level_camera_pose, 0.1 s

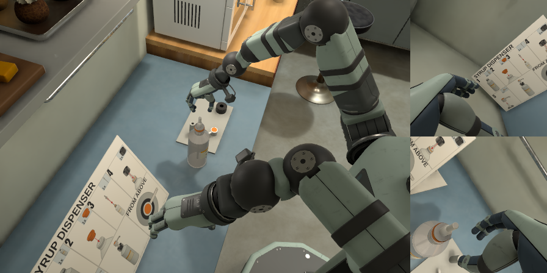R 37 750 697, 8 100 -2, -99 8 14, 37, tips 12 13 104, 20 63 106, 5 62 105, -8 34 51. L -2 551 226, 0 100 0, 100 0 -3, 81, tips 13 10 103, 18 -89 104, 3 -89 105, -11 -90 102. Base. Camera 989, 5 79 61, 100 -7 0
R509688424508600498401508514037t500500500i500500500m500500500r500500500 L500638307500600500600500497081t500500500i500500500m500500500r500500500 B500500500

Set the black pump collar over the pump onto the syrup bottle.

R512695437511599498401511508058t500489500i500511500m500511500r500499503 L499638307500600500600500497081
